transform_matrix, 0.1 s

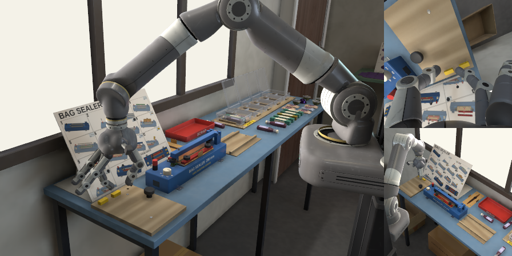R 677 160 67, 0 0 -100, 72 69 0, 34, tips 0 -29 176, 30 123 159, 0 28 179, -30 125 157. Base. Camera 196 1032 595, 27 -90 -34, -96 -29 3
matrix: -0.693 0.721 -0.004 0.677 0.721 0.693 0.000 0.160 0.003 -0.003 -1.000 0.067; gripper: 0.034; thumb: 0.000 -0.029 0.176; index: 0.030 0.123 0.159; middle: 0.000 0.028 0.179; ring: -0.030 0.125 0.157
base: 0.000 0.000 0.000

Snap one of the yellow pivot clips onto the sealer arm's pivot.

matrix: -0.886 0.464 -0.004 0.704 0.464 0.886 -0.001 0.180 0.003 -0.003 -1.000 0.056; index: 0.030 0.126 0.156; middle: 0.000 0.028 0.178; ring: -0.030 0.124 0.157
